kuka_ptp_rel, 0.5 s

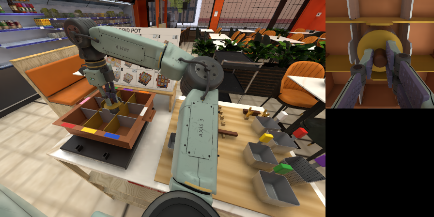R joints -1 119 -74 91 -60 103 2, 512 385 1058, 0 0 -100, 99 12 0, 18. Torso joints 605. Base. Camera 235 31 1343, 71 27 -65, 36 -93 0

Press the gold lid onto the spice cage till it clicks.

PTP_REL {A1 0.01, A2 -0.14, A3 -0.13, A4 0.16, A5 -0.09, A6 -0.12, A7 0.04}
GRIP(28.0)
